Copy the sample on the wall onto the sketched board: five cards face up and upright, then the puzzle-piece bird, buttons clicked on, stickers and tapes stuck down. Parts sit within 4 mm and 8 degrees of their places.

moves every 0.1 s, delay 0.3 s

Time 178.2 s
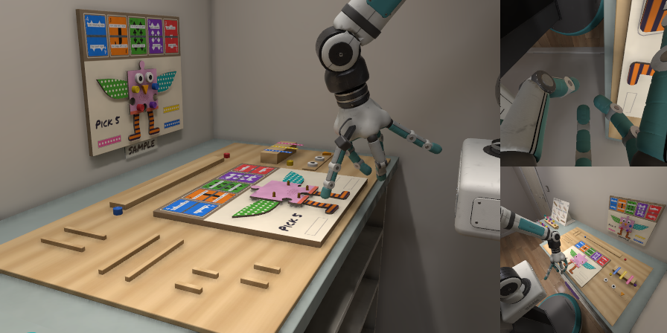C515 R560561466538591517489487598028t500478647i613463629m513518647r487518647l390464632e604431437

R504504505
R506501507
R504495504i498500502
R501489501
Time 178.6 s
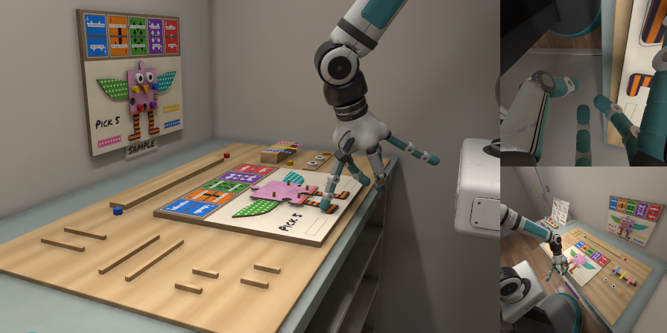C515 R561567467538591516488488599028t500478647i614463628m513518647r487518647l390464632e600432439

R500484500
R501483500
R501489500
hold
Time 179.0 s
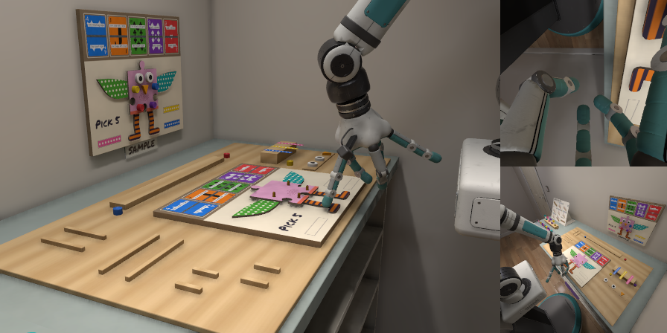C515 R562564468538591516488488598028t500478647i613463629m513518647r487518647l390464632e604431438

hold
hold
hold
R496500511498496501500t500501500m499499500r501499500l497499497
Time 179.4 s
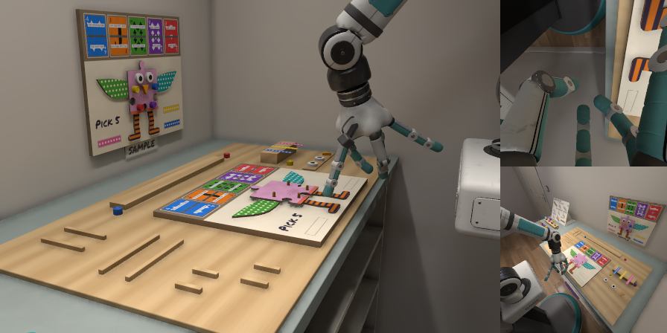C515 R562561468538591516488487598028t500478647i613463629m513518647r487518647l390464632e606431437

R491501522497492502500l496499496
R486502534496488504500
R481502543494483505500
R479502547494481505500
